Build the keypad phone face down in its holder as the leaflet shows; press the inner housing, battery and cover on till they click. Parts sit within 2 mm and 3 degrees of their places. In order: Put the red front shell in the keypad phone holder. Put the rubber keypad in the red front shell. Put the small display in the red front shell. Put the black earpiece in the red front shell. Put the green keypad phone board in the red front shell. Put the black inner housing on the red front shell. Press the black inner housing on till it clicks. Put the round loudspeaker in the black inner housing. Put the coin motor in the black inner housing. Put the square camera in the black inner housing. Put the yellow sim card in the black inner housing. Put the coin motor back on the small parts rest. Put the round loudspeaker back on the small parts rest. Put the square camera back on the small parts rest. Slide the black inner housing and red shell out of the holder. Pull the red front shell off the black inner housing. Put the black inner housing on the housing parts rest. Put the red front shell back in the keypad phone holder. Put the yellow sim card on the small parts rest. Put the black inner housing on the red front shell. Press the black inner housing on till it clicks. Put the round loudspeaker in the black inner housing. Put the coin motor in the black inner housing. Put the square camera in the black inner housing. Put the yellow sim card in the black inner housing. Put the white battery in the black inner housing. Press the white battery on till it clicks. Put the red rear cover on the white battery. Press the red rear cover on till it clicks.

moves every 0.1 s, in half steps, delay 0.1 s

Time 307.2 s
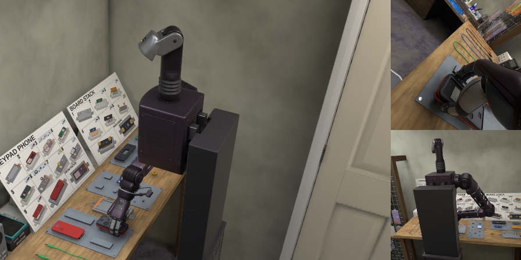C532 R456799549493600500464498407044t513510605i519567605m504567606r491536547l482536543e497736626

R499502499
hold
Rt501532492
hold
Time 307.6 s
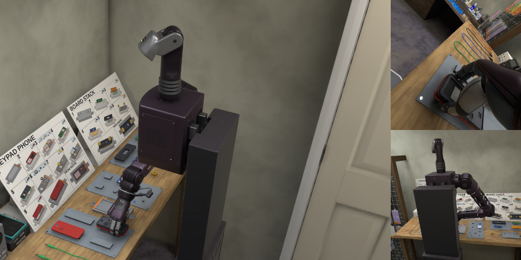C532 R456800549493600500464498407044t513510605i519567605m504567606r491536547l482536543e497736626

R499500499501498501500
R499502499501494501500
R499504499500494500500
R499504499500496500500
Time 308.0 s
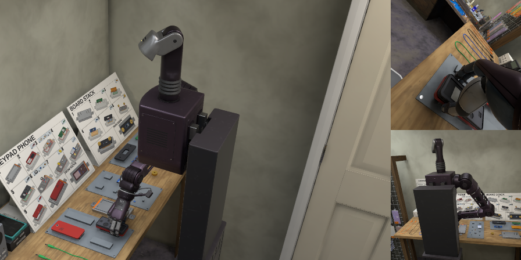C532 R456800550492600501467498406044t512510604i519567605m504567606r491536547l482536543e496736626

R499504499500496500500
hold
hold
hold
Rt500517498i500492499m500492498
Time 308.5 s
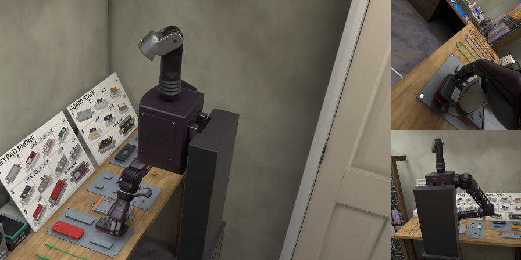C532 R456801550492600500469498405044t512510604i519567605m504567606r491536547l482536543e495736627

Rt500501500i500499500m500499500
Rt500498500i500502500m500502500
Rt500497500i500505500m500504500
Rt501493500i500509500m500508500r500500501l500500501
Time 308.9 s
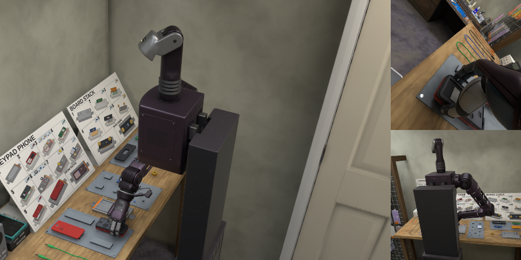C532 R456801550492600500469498405050t512507605i520569605m504569606r491536547l482536543e495736627

Rt501495500i500507500r500500503l501498503
Rt501499500i500501500m501503500r500499503l501497504
Rt500502500m501499499r500498505l500499503
Rr500499503l500500502
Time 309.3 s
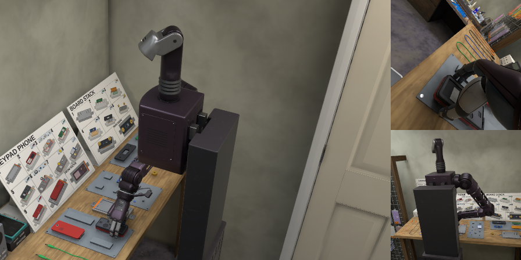C532 R456801550492600500469498405058t513503605i520574606m505575606r492535551l482533546e495736627

Rr500501503l500500501
Rr500500502l500500501
Rl500500501
Rl500500501
Rr500500501l500500501
Rl500500501
R499492499500500497500r500499501
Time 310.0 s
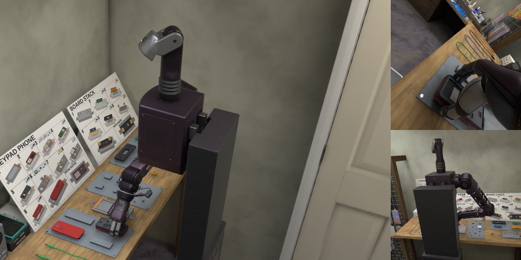C532 R456801550492600500469498405056t513504605i520573606m505573605r492534554l481533548e495736627

R494478500497500491500l501500501
R482472504494500483500
R466476511492502472500
R456482512492502466500
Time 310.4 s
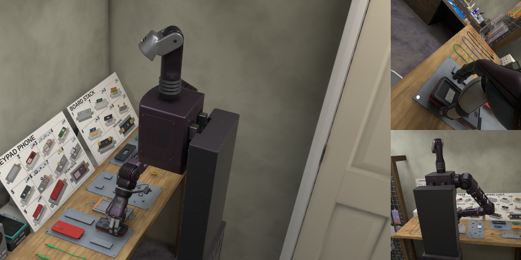C532 R454796550501600497468498405056t513504605i520573606m505573605r492533556l482533550e488732629

R453488512492502466500
R465492510493502473500
R482496504
R497498500
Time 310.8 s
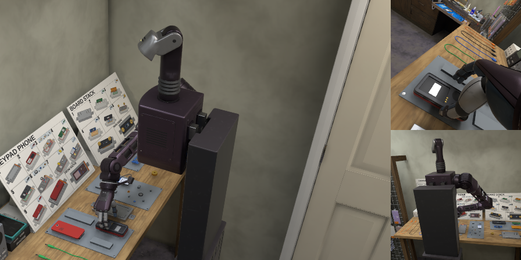C532 R446794553522597492467500406056t513504605i520573606m505573605r492533556l482533550e477729630

hold
hold
Ri500501500
Rt500497500i498505500m499491498
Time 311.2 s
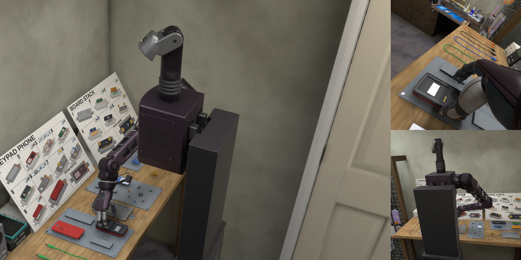C532 R446794553522597492467500406056t513504605i520573606m505573605r492533556l482533550e477728630

R500500497t500491500i496510500m499471483
Rt500487499i494513499m499467468
Rt500489498i495510498m500477466
Ri498505499
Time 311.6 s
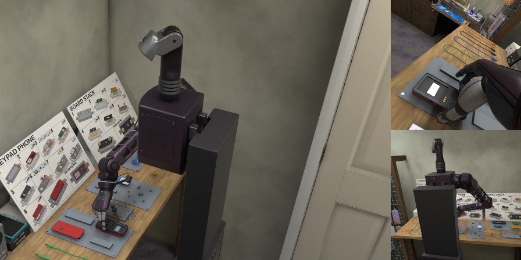C532 R446794553522597492467500406058t512492604i514588604m504539575r492533556l482533550e477729630

Ri499501499
Rm501499495
Rm500500496
Rm500500497
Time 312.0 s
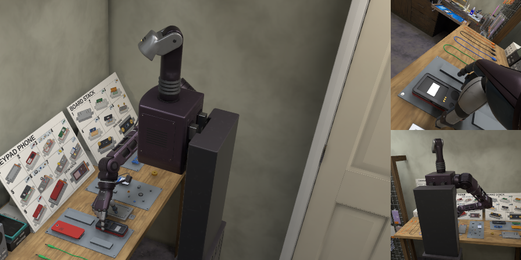C532 R446794553522597492467500406060t513490603i513588604m505537565r492533556l482533550e477729630

hold
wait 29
R503504497500498500500t500507500i499491499
R507508496t500511497i499488496
R509512494500498500500t500511495i500490495
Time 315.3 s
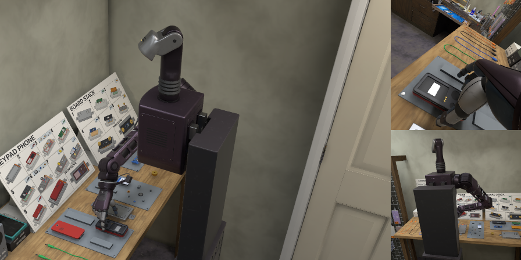C532 R447794553523597492467500405053t512494603i512582603m505537563r492533556l482533550e477729630

R509514494t500507494i500495494
R507514496500498500500t500506494i500497495
R506514497t501510499i501491499m500500499r500500499e494500497
R503514497t500502498i500499499r500501500
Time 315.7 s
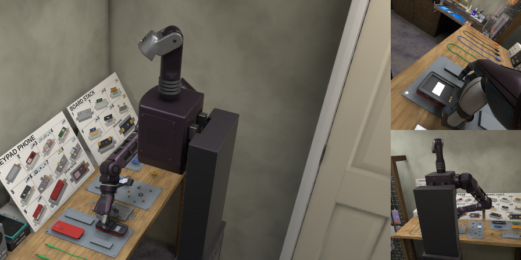C532 R448797552523597492469500405037t513505596i513573596m505537563r492533556l482533550e478730629

R500512497i500501499
R501510499500498500500
R501508499
R500506497
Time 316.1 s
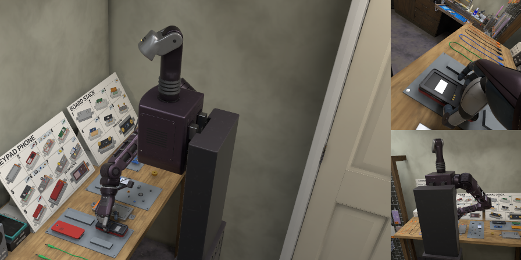C532 R449800552523597492469500405036t513506595i513573595m505537562r492534556l482533550e477730628

R500506497
hold
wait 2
Rt500504496i500495496
hold
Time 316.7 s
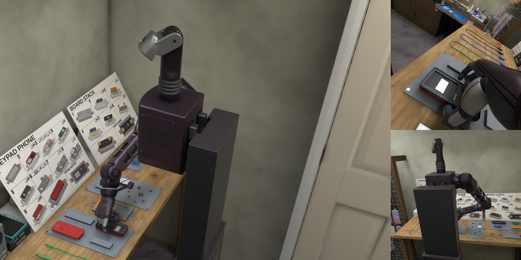C532 R449801552523597492469500405036t513506595i513573595m505537562r492534556l482533550e477730628

Ri500496497
Rt500504499i500497500
Rt501505499i501495500
Rt501505500i501495500
Rt500501500i500499500
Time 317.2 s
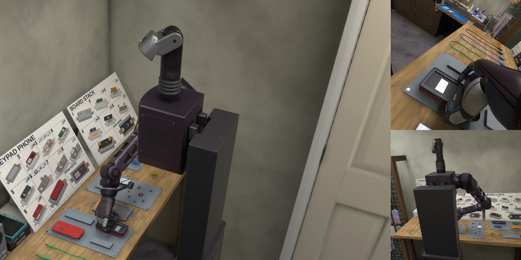C532 R449801552523597492469499405027t513512591i513566592m505537562r492534556l482533550e477730628

Rt500504499i500496498m500500499r500500498l500500499
Rm500500497l500500498
Rt500505499i501495499r500500498
Ri501494499m500500497r500500498l500500498
Rm500500497r500500498l501500498
Rr500500498
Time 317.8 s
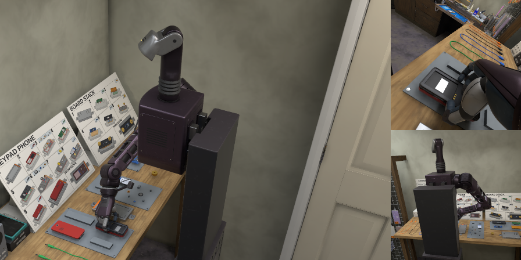C532 R449801552523597492469500405026t513513591i513566591m505537559r492534553l482533548e477730628

Rm500500497r500500498l500500498
R500496497
R500492497m500500498r500500498l500500498
R499488499
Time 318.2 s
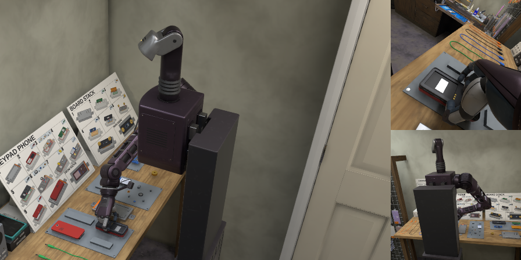C532 R449800552523597492469500405026t513513591i513566591m505537555r492534550l482534545e477730628

R499486499
R501484499m500501499r500501498l500501499
R501488499
hold
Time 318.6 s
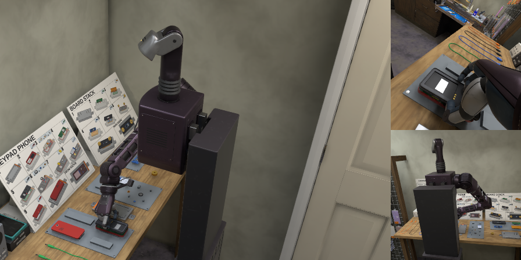C532 R449797552523597492469500405027t513513591i513566591m505538554r492535548l482534544e477729629

R499498499
hold
hold
R486498503
R469498508
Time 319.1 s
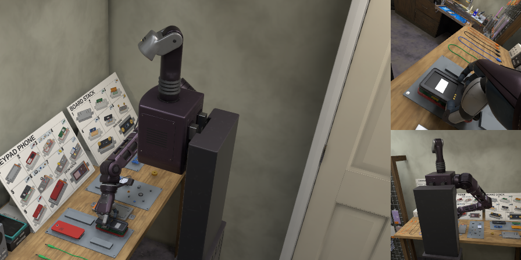C532 R448797552523597492469500405027t513513591i513566591m505538553r492535548l482534543e476729629

R450498515500502497500
R433498521
R415500528
R408500529500502500500
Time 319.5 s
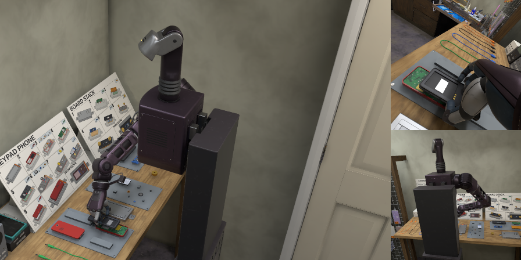C532 R439796556524597492469500405027t513513591i513566591m505538553r492535548l482534543e472727628

R415502528
R428504523499502499500
R445512518
R465518510
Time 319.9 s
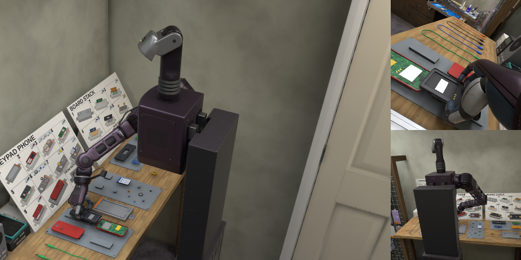C532 R419797563525596490467499405027t513513591i513566591m505538553r492535548l482534543e462726621

R483520503
R494518500503500500500
hold
R501504499
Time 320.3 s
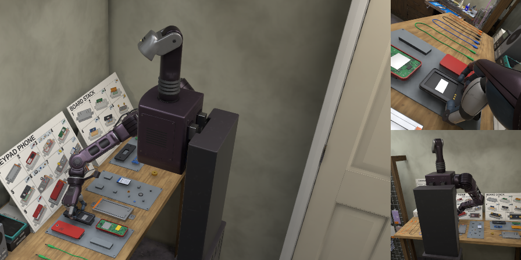C532 R416801564525596491467499405027t513513591i513566591m505538553r492535548l482534543e460727618

hold
hold
R500500497
R499502499499500499500
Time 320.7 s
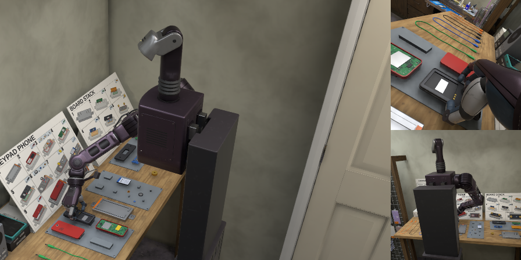C532 R416801564525596491467500405027t513513591i513566591m505538553r492535548l482534543e461728618

R499504499
hold
R501502499
R501500499
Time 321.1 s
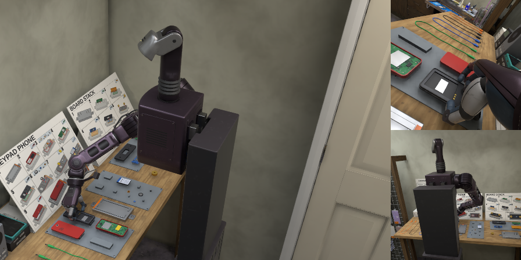C532 R415802564526596491468499405027t513513591i513566591m505538553r492535548l482534543e460728617

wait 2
Rt499504499i500495499r500501500
Rt500501500i500498500
Rt499499500i500501500r500499500
Rt499497501i500503500r500499500
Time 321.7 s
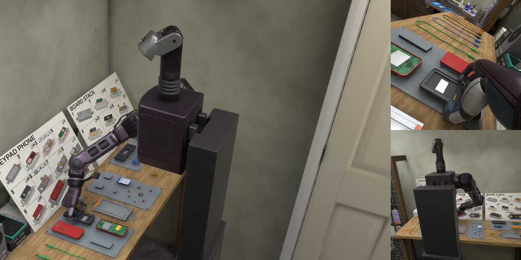C532 R415802564526596491467499405027t513512591i513566592m505538553r492535548l482534543e460728617

Rt500495502i500505502
Rm500499504r500500503l500499503
Ri500502501m500500505r500499503
Rm500500505l501498503
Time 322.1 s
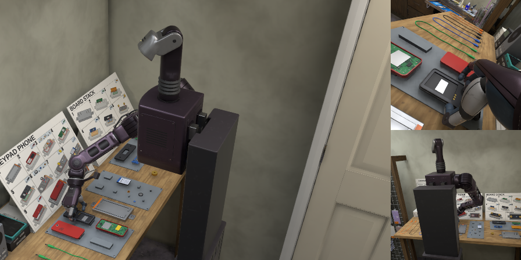C532 R415802564526596491467499405034t513508593i513571593m505537557r492534550l482534545e460728617

Rm500500504r500500504l500499504
Rm500499504l500500503
hold
Rr500500502l500500501
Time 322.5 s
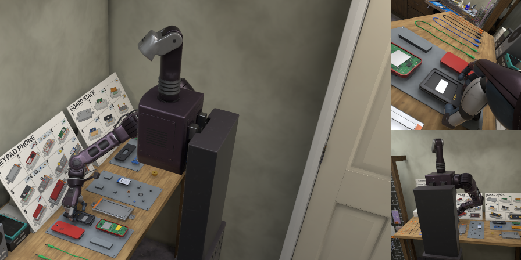C532 R415802564526596491467499405034t513507593i513571593m505537561r492534554l482533549e460728617

hold
R500498497t500498502i500502502
R503484497
R510472496
R533472488
R561478476501500501500e527490541
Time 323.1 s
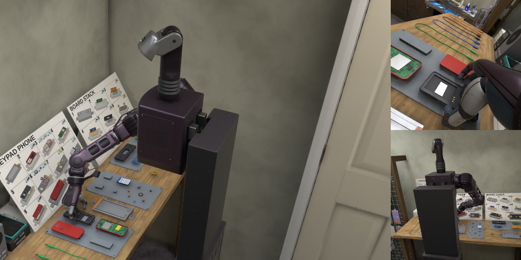C532 R417798564525596491467499405037t513505595i513573595m505536562r492534555l482533550e462727621

R582486470503498503500
R591492467501498504500
R588496467
R579498470500500503500
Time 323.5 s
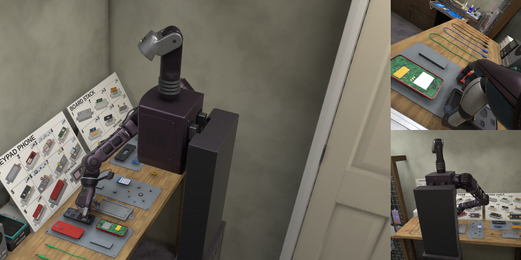C532 R434796557523597492468500405037t513505595i513573595m505536562r492534555l482533550e471726629

R562500475
R544500482501498501500
R523500489
R507500496
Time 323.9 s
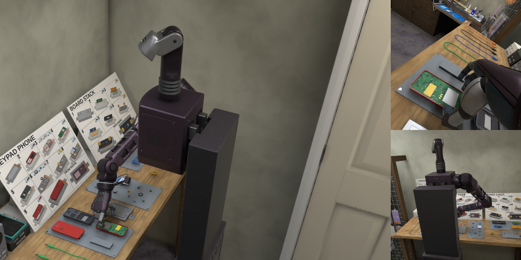C532 R446796553521597493469500405037t513505595i513573595m505536562r492534555l482533550e476728630

hold
hold
R506510497
R511522494
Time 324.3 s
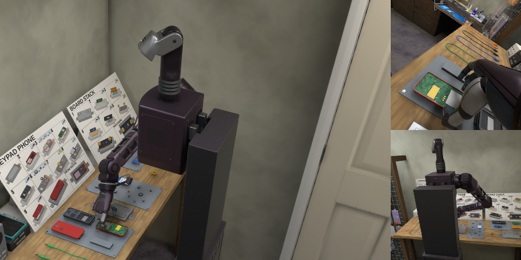C532 R447796553521597493469500405037t513505595i513573595m505536562r492534555l482533550e476728630

R511526494
R507524496
R503520497
R500516497
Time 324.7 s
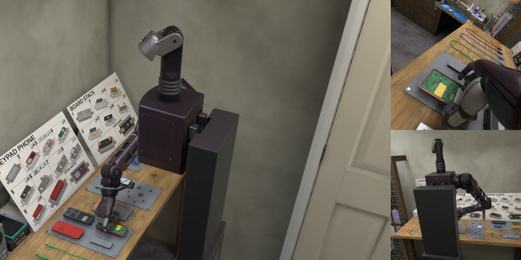C532 R449801552521597493469500405037t513505595i513573595m505536562r492534555l482533550e477730628

hold
hold
hold
Rt500505496i500495496
hold
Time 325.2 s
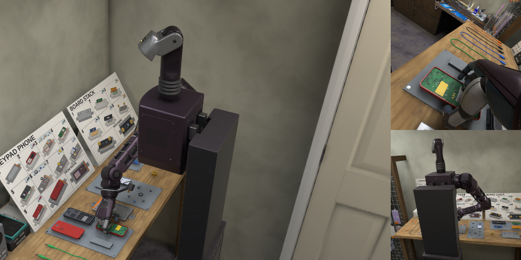C532 R449802552521597493469500405035t513507594i513572594m505536562r492534555l482533550e477731627

Ri500495497
Rt500504498i500496499
Ri500495500
Rt500503500i500499500
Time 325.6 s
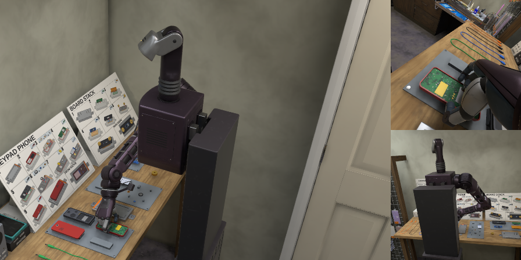C532 R449802552521597493469500405028t513511591i513567591m505536562r492534555l482533550e477731627

Rt500504499i500496499m500500499r500500499
Rt500506499i501494499m500500497r500500497l501500498
hold
Rm500500497
Rm500500497r499500498l501500498
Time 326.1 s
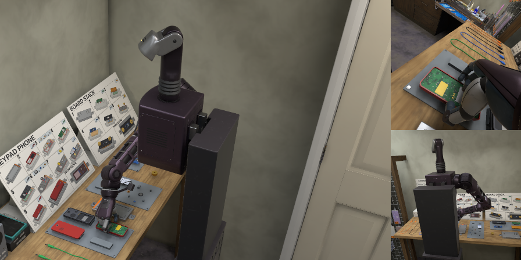C532 R449802552521597493469500405028t513512591i513568592m505537559r492534553l483533548e477731627

Rr499500498
Rm500500497r500500498l500500498
R500496497
R500486497m500500498r500500498l500501498
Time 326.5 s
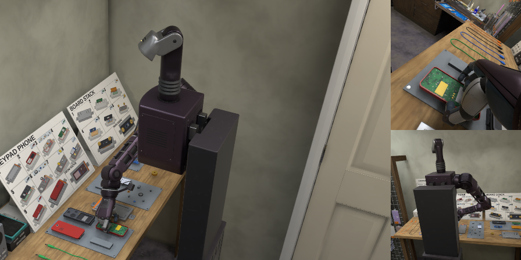C532 R449802552521597493469500405028t513512591i513568592m505537556r492534551l482533546e477731627

R499478507
R497472520t500505499m500501499r500501498
R494474537500502500500
R491482554
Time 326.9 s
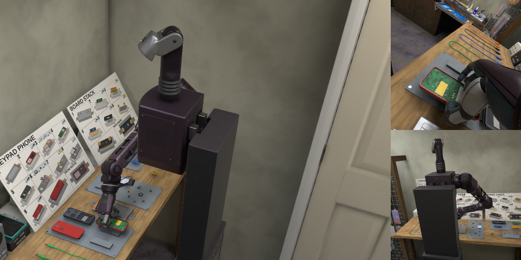C532 R448797555521597493469500405028t513512591i513568592m505537554r492534549l482534544e478729630

R491490562
R491496565500502500500
R491500565
R491502562
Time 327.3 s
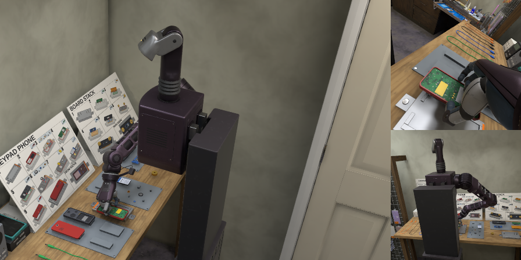C532 R447796569521598493467500406028t513512591i513568592m505538554r492535548l482534544e481723638

R491506551
R494514534500502500500
R498516516
hold
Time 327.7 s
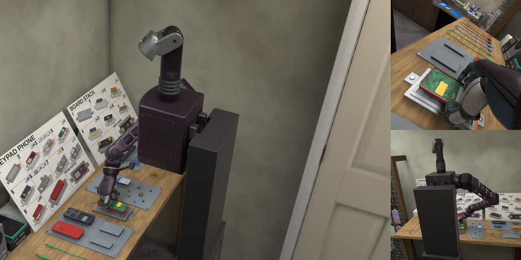C532 R445798579521597492466500406028t513512591i513568592m505538554r492535548l482534544e484720641

hold
hold
R499508499e493500499
R499516499
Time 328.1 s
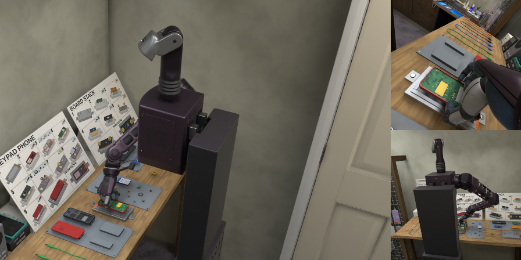C532 R445798579521597492466500406028t513512591i513568592m505538554r492535548l482534544e484720641

R499516499
R500512497
R500506497499500501500
hold
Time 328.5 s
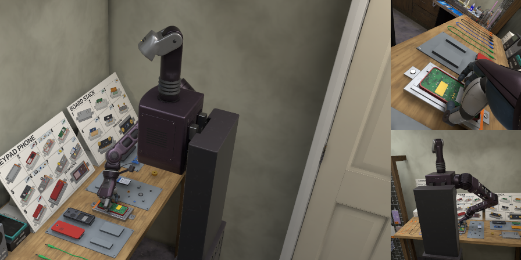C532 R445802579521598492466499406028t513512591i513568592m505538554r492535548l482534544e483721639

hold
hold
Rt500504499i500495498r500501499l500501500
Rt500501500i500498500r500501500l500501500
Rt500499500i500501500r500499500l500499500
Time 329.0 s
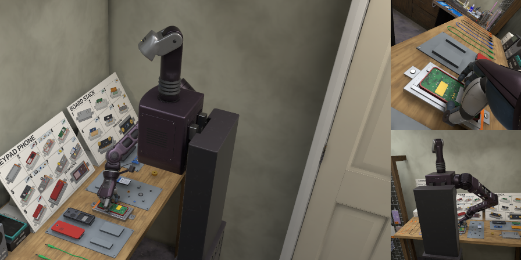C532 R445802579520598491466499406028t513512591i513568592m505538554r492535548l482534544e483721639

Rt500497501i500504502r500499500l500499500
Rt500495502i500505503
Rt500496502i500503502m500499504r500500502l500500501
Rm500500505r500500505l500500503
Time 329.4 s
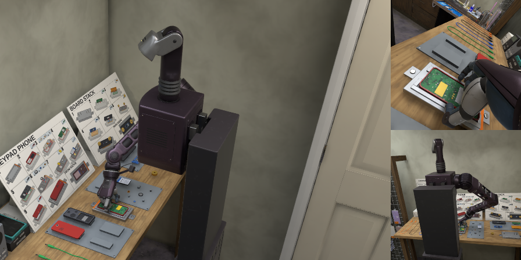C532 R445802579520598491466499406034t513508593i513572594m505537554r492534548l482533544e483721639

Rm500500505l500500503
Rm500500504
Rm500499503r500500502l500500501
Rl500500501
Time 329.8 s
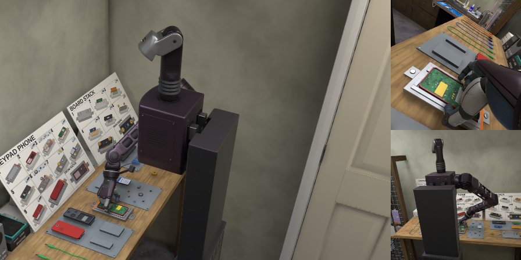C532 R445802579520598492466499406035t513507593i513572594m505536561r492534554l482533547e483721639

Rt500505498i500494497m500500501r500500502l501499503
R501492499500504500500t501511497i501488497
R501484499500512500500t501512498i501489498m500500501
R501484499501522501500t501507499i501494500
R503490500503532503500t500501500i500495500
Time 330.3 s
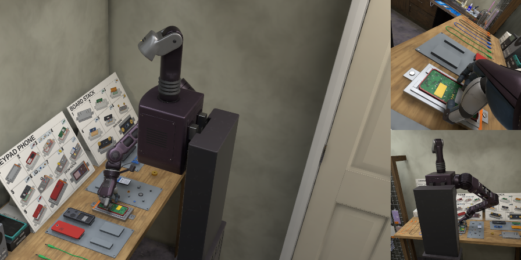C532 R445800579520598490460499408019t514517591i514561592m505536562r492534555l483532550e485720641

R506494500503536503500i500496500
R506496500500536503500t500499500
R507496501500536503500t500503500
R507496501503538503500t500502499
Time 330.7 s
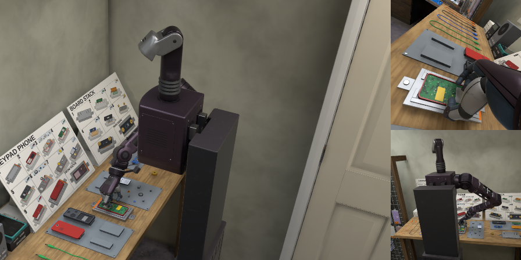C532 R446799580515598488441499419017t514517591i514557592m505536562r492534555l483532550e491720643

R506498500503538503500t501506498i501494498m500500499r499500499l500501499
R506498500503538503500t501503500i500500499m500501500r499500500l500501500
R507498501503538503500t501505499i501496498m500500499
R507498501503538503500t500500501i500503501m500500501
